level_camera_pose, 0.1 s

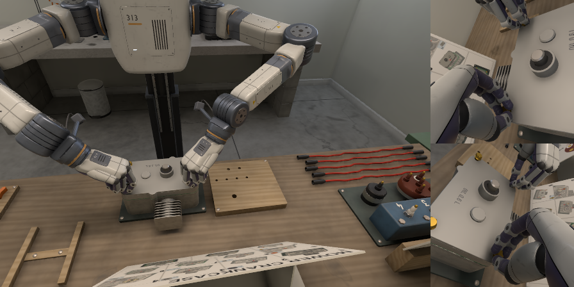R -236 487 398, 5 100 0, 100 -5 5, 0, tips 14 40 123, 24 53 124, 5 56 123, -10 42 56, -23 42 51. L -44 488 430, -3 100 -3, 72 5 69, 0, tips 16 -41 122, 24 -55 124, 6 -51 123, -10 -41 57, -22 -40 51. Base. Camera 604, 2 63 77, 100 -3 0
R441622349505600500600495505000t500500500i500500500m500500500r500500500l500500500 L489622357497600497572505569000t500500500i500500500m500500500r500500500l500500500 B500500500

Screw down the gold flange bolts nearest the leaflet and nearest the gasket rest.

R441623349504600499598495480000t501505499i499499500m500499500r500501499l501500500 L489623357496600498588505548000t500497499i500501500m500499501l501499499
